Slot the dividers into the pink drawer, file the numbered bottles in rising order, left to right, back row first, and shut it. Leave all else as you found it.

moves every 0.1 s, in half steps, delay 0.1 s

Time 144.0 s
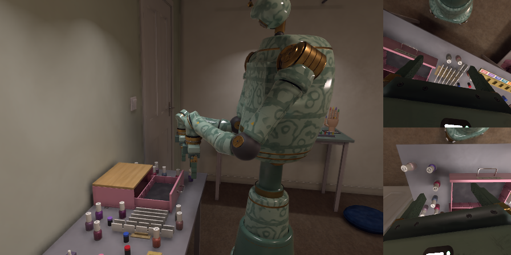C513 R491623583501600500506500400110e561572566 L503610504500600501505501400110e544561444

hold
L498498498500502500500
L491492491498508500500
L477480479498518500500e478482484
L462466464496530498500e460466472
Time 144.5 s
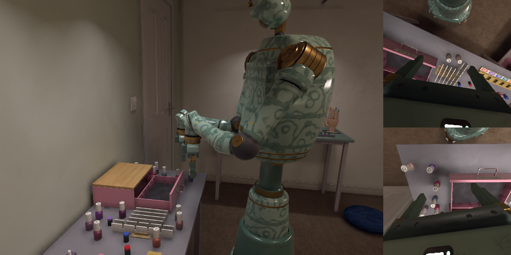C513 R491623583501600500506500400110e561572566 L501608502500600500498500400110e542560443

L448450450494542499500e447452464
L438434437494552497500e442438457
L431414428494558497500e438422449
L428394420493564495500e437404443
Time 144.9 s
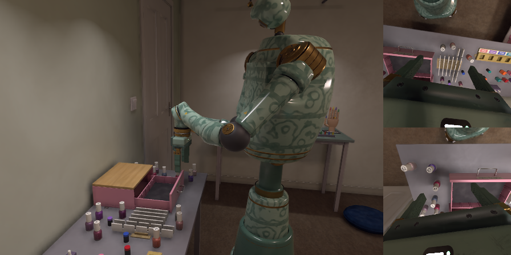C513 R491623583501600500506500400110e561572566 L488595490500600495463496407110e530547434

L432378416493568493500e445392440
L439364411495568493500e454382439
L449354411499568492500e469378439
R502498500 L462350420501566494500e481380444
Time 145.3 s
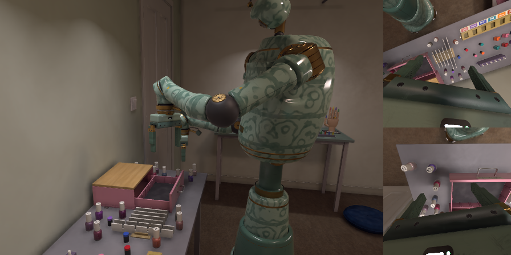C513 R491623583501600500506500400110e561572566 L475568472501600492423496436110e521524421

L475346424503564496500e494382446
L490358435505558495500e504394453
L500368446508552497500e515404456
L505390457508544497500e518420466
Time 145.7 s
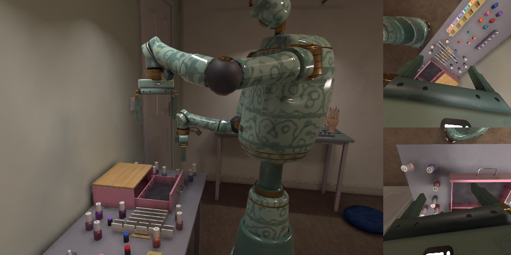C513 R491623583501600500506500400110e561572566 L471537458500600496403499474110e521501411

L508412467506536499500e517438474
L509434477506526499500
L507464487504514500500
L503484496
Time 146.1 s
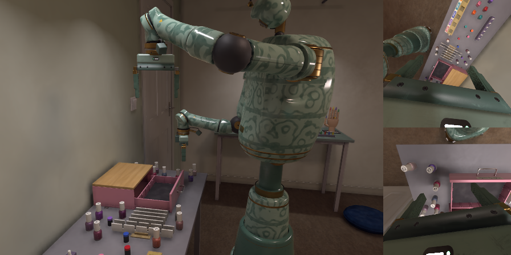C513 R492623582501600500506500400110e561572566 L473523452500600500400500494110e524491406

hold
hold
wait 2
R497498504502496502500
R491496511506490503500
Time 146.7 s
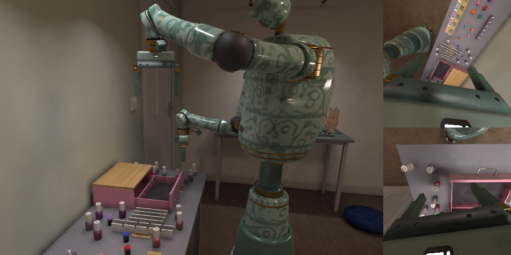C513 R491623583501600500506500400110e561572566 L473522452500600500400500494110e524491406

R482492520513482507500 L500498500
R476488531521474508500
R466482538527468509500e492498503
R457474545531460510500e490498501
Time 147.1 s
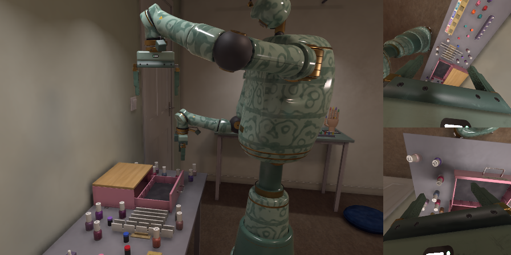C513 R487621588495599512520512403110e560571568 L473522452500600500400500494110e524491406

R448466551538452512500e491498507
R438454556548444512500e489498511
R428440557556438509500e488498514
R420424554563432509500e486496514
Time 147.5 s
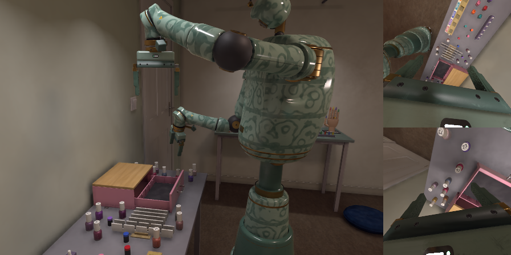C513 R475613598479591535551541424110e557571570 L473522452500600500400500494110e524491406

R411408547571428506500e486496516
R404390538581426502500e484494518
R402374524593424499500e484494520
R400360504602424498500e484494520
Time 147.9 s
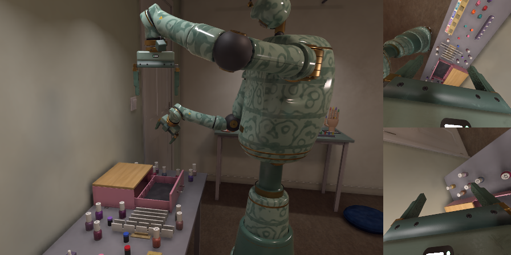C513 R456593608452564560574566489110e553570574 L473522452500600500400500494110e524491406

R401348480612426495500e483494522
R406336451624428493500e481492524
R416326421634434494500e479490529
R424308390655438498500e470484540
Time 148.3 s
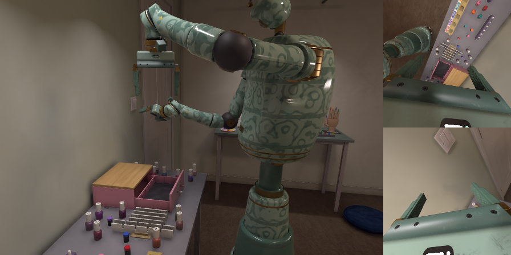C513 R436561601420516558560533573110e548568578 L473522452500600500400500494110e524491406

R442294370668452506500e460474553
R468288363673468516500e450460566
R494292364674484526500e443448579
R519314369672500538500e442436587
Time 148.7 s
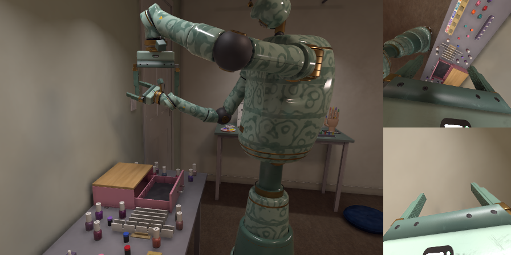C513 R425519575408464516537436568110e539560591 L473522452500600500400500494110e524491406

R537344373673512550500
R550382381670520558500
R558420392667526565500e464412591
R558458413662530573500e476406589
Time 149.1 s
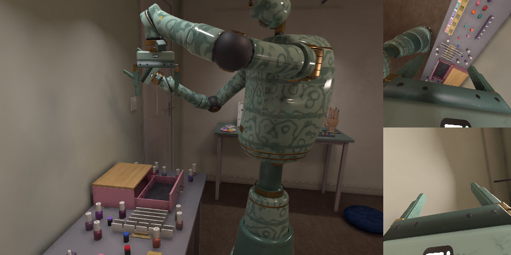C513 R432491549424447463565432466110e529544609 L473522452500600500400500494110e524491406

R553494435658528578500e488406584
R541526455659526580500e495406573
R525558473654516574500e497410561
R511574489638504560500e495424539
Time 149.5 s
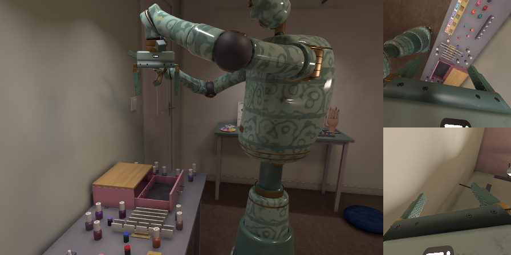C513 R440492537436475427562540432110e527525624 L473522452500600500400500494110e524491406

R500582502622494542500
R494578515606488530500
R495572527597484523500
R499566540591480519500
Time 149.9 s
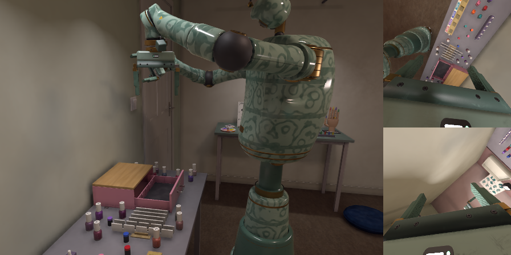C513 R440509539442524422542590496110e525514626 L473522452500600500400500494110e524491406

R502556552585478518500
R506548564583476516500
R506540570578474513500
R507530574572474510500
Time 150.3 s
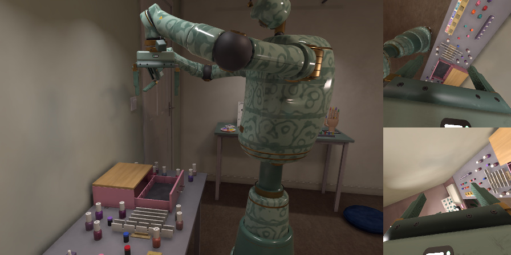C513 R441520550448560439526579556110e524507627 L473522452500600500400500494110e524491406

R507520574567474506500
R509514573563474503500
R511508571557474501500
R510502569550476500500
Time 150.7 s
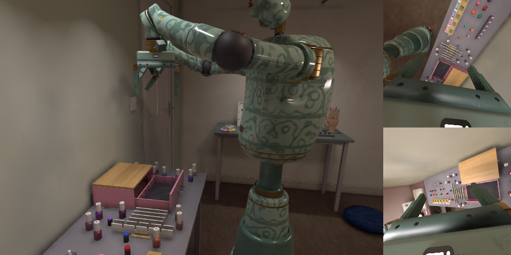C513 R442524566455582463509545589110e523500627 L473522452500600500400500494110e524491406

R510496565544480499500
R511494557538482497500
R508492547534484498500
R507492541528486497500
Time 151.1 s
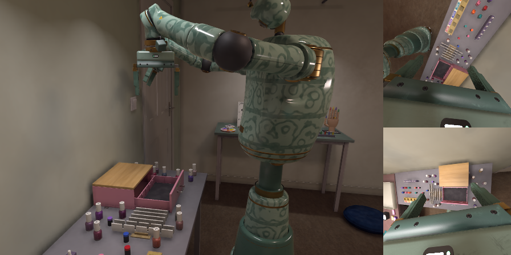C513 R444524579460590483494516599110e523496627 L473522452500600500400500494110e524491406

R506492534522488497500
R505492526516492498500
R504494516510496499500
R503498506504498500500
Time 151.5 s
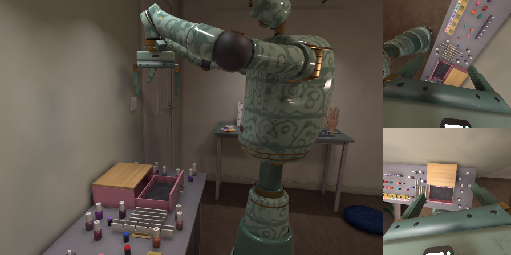C513 R445522585462592494487501599110e523494627 L473522452500600500400500494110e524491406

hold
hold
L502502500
R502506502e498512496 L502506500e502496500
R502514500e496524497 L500514500
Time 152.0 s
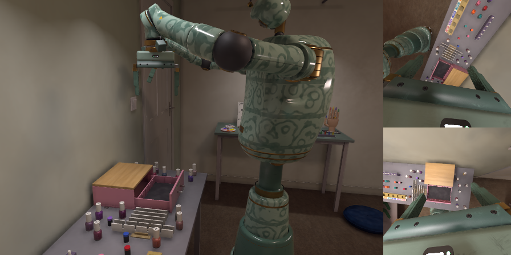C513 R445522586463593494486500599110e523495627 L473523452500600500400500494110e524491406

R500524500e496532497 L500522500e504506498
R500528500e496534498 L500530500e503514496
R500538500e496542498 L502538500e504524498
R500542500500500500500e496548498 L500542500e500534498
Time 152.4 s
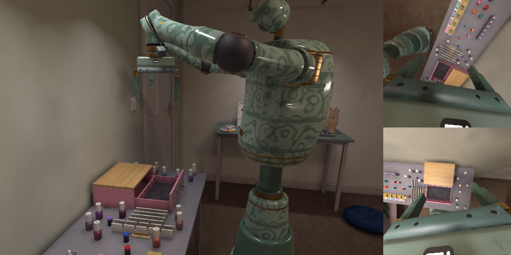C513 R445528586463593494486500599110e522502627 L473528452500600500400500494110e525494405

R502552500e496552500 L502550500e500540496
R502558500e498556502 L500556500e500544496
R500552500e498550502 L500550500e500540496
R500538500e496542500 L502540500e500534496
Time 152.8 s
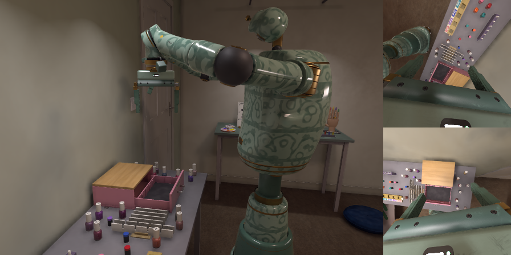C513 R445539586463593495486500599110e522514627 L473539452500600500400500494110e525503405

R502536500e496540500 L502538500e500534496
R502534500e496538500 L502534500e498532498
R500534500e496536500 L500534500e498532498
R500536500e496536502 L500536500e498532498
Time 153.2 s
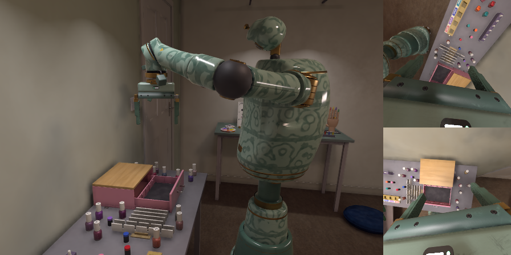C513 R445547586463593494486500599110e521522628 L473547452500600500400500494110e524510404

R502542500e496542502 L500542500e498536496
R502538502e496542502 L502538500e498536496
R500536502e494540501 L502536500e496536497
R502538500e494540501 L502536500e496536497
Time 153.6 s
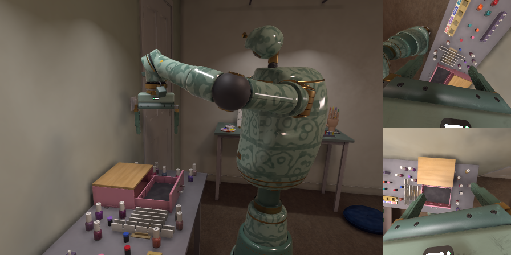C513 R445555586463593494486500599110e521530628 L473555452500600500400500494110e524517403

R502536500e494538501 L500536500e496532497
R500536500e494536503 L500536500e496532497
R500542500e494542503 L500542500e496538497
R500544500500500498500e494544503 L500542500e496540497
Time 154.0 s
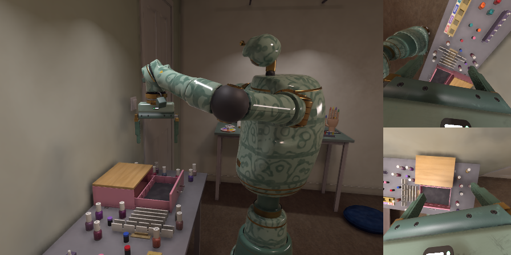C513 R445563586463593495486500599110e520539629 L473564452500600500400500494110e523525402

R500540500e494542503 L500540500e496538497
R502538500e494542503 L502538500e495538495
R502538500e495542505 L502538500e495536495
R502542500e495544505 L502540500e493538495
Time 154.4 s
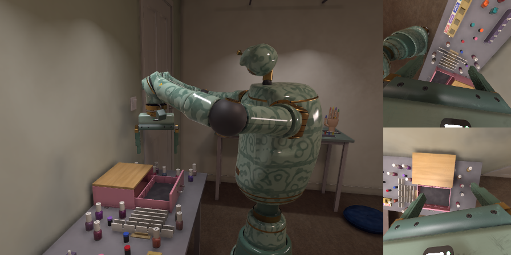C513 R445572586464593494486500599110e519548630 L472572452500600500400500494110e522533401

R500544500e495546505 L502544500e493542495
R500542500e495546505 L500544500e493540495
R502542500e495544505 L500542500e493540495
R502540500e495544505 L502540500e493538495
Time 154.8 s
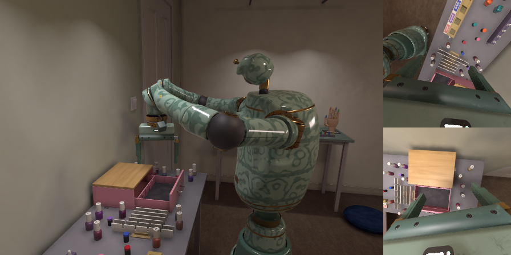C513 R445581586464593494486501599110e518558631 L472582452500600500400500494110e521541400

R500538500e495542505 L502538502e493536495
R500538500e495540505 L502538500e493536495
R502536500e495538505 L502536500e493536495
R502534500e495538505 L502534500e493534495
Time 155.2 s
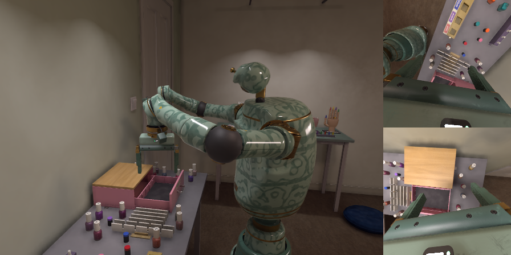C513 R445589586464593494486501599110e517566632 L472590452500600500400500494110e520549399

R502536500e495540505 L502536500e493534495
R502534500e495536505 L500536500e493532495
R502534500e495536507 L500534500e493530495
R502530502e493536507 L502530500e493532495
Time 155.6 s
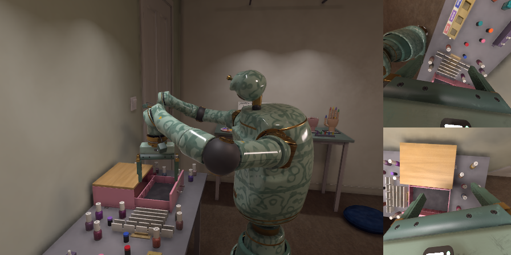C513 R445597586464593494486501599110e516574633 L472597452500600500400500494110e519556397

R502526500e491536505 L502526500e493530495
R502518500500500502500e494526503 L502518500e496520497
Re498514502
hold
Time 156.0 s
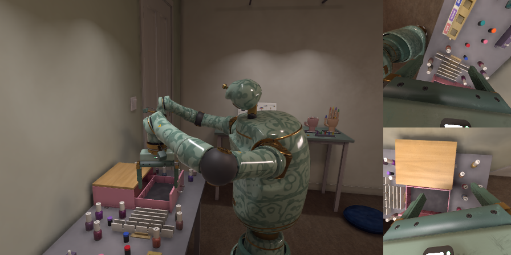C513 R445602586463593495486500599110e514580634 L472602452500600500400500494110e518560397

hold
hold
L502502500
hold
